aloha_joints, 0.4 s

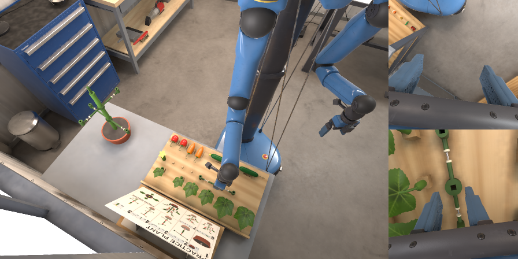R joints 16 3 80 -7 -85 -73, 415 -340 69, -7 -11 -99, -85 52 0, 39. L joints 0 -24 136 0 -112 0, 274 216 244, 0 0 -100, 0 100 0, 94. Torso joints 845. Base. Camera 703 -471 1158, -49 3 -87, 10 100 -2
[-0.001, -0.421, 2.376, -0.003, -1.953, 0.000, 1.00, 0.274, 0.048, 1.392, -0.130, -1.479, -1.279, 0.42, 0.845, 0.000, 0.000, 0.000]

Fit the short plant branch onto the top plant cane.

[-0.002, -0.421, 2.376, -0.003, -1.953, 0.001, 1.00, 0.279, 0.057, 1.347, -0.133, -1.443, -1.279, 0.42, 0.845, 0.000, 0.000, 0.000]
